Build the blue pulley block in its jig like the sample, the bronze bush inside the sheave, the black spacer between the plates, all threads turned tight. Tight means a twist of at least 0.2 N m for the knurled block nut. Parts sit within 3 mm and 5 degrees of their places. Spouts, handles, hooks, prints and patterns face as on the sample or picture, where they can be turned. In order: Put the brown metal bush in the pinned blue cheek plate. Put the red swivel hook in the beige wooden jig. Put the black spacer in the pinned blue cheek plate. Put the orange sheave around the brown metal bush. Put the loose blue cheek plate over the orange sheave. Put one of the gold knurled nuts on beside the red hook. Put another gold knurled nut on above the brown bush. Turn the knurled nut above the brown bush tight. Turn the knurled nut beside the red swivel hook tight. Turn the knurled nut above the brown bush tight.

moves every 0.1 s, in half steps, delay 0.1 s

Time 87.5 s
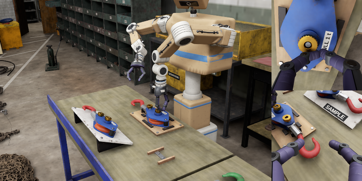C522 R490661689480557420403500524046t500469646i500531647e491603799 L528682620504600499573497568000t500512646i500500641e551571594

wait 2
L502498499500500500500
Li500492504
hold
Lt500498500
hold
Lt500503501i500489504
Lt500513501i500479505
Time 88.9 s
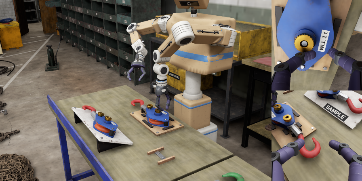C522 R490661689480557420403500524046t500469646i500531647e491603798 L529682621505600499574497567024t500531646i500491641e551571594

Lt500499500i500460506
Li500457505
Li500455505
Li500456503
R500498500 L496502499500496500500i500478500
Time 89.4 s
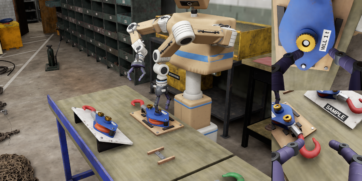C522 R490661689480557420403500524046t500469646i500531647e491603798 L528682620504600499574498568058t500531646i500456647e551571594

L498498501499484503500i500514500
L494500500499472504500i500524501
L493500498499478503500i500522500
hold
L501498497500498500500i500506499
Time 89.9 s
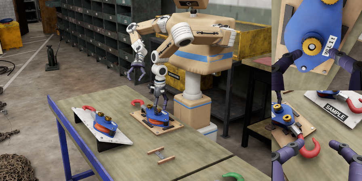C522 R490661689480557420403500524046t500469646i500531647e492603799 L526682620503600499564499577047t500531646i500467647e551572593

hold
L502498499
L490498503
L477498507500496500500
L479498507498460501500
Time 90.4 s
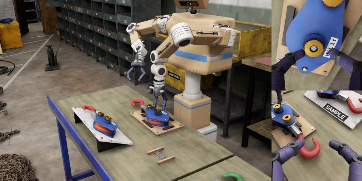C522 R490661689480557420403500524046t500469646i500531647e492603799 L524682621503600499563499578044t500531646i500470646e550573594

L490498503498420501500
L500498500499394503500
L504498499497390503500
L504498499496390501500
L502496499496388501500
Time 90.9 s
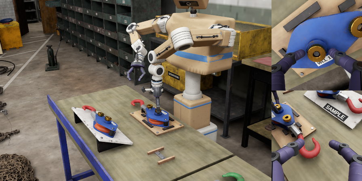C522 R490661689480557420403500524046t500469646i500531647e491603799 L522682621503600499493501600044t500531646i500470646e550577593

L503498501496386501500
L504498499496388501500
L504498499498388501500e504516492
L504498499498388501500
L502498499496388501500
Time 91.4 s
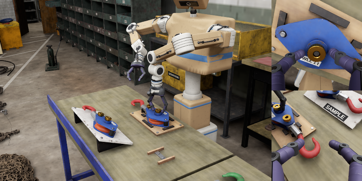C522 R490661689480557420403500524046t500469646i500531647e492603799 L522682621503600500413503549044t500531646i500470646e552583590

L502498499496386501500
L504498501496388501500
L504498499496388501500
L504498499498388501500e501510497
L502498499498388501500e497498503
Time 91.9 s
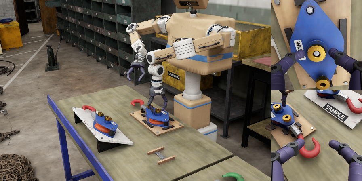C522 R490661689480557420403500524046t500469646i500531647e492603799 L522682621503600499412502453044t500531646i500470646e553588588

L502496499496388501500
L503496501496388501500e501498502
L504500499498388501500
L502498499498388501500e499492503
L504498499496386501500
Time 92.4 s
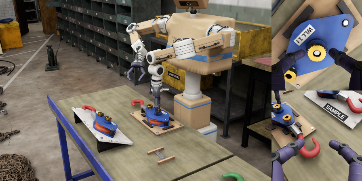C522 R490661689480557420403500524046t500469646i500531647e492603799 L522683621503600500490500401044t500531646i500470646e553588588

L502496499496386501500e499496503
L504498501498386501500e500502500
L504498499498386501500e500498500
L504498499496388501500e499498503
L504498499496386501500
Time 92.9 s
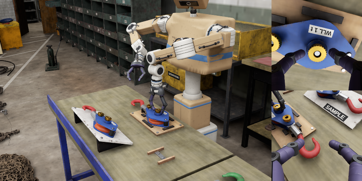C522 R490661689480557420403500524046t500469646i500531647e492603799 L522682622503600499571498429044t500531646i500470646e553588588

L502496499496390501500e499500503
L504498499498392501500
L502496499499428503500
hold
L502498499500494500500
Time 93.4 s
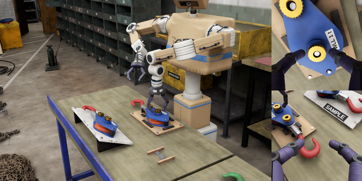C522 R490661689480557420403500524046t500469646i500531647e492603799 L522682621502600499599498514044t500531646i500470646e553589587

hold
hold
L506496500t500495500i500504500
L506494500
Lt500495500i500504500
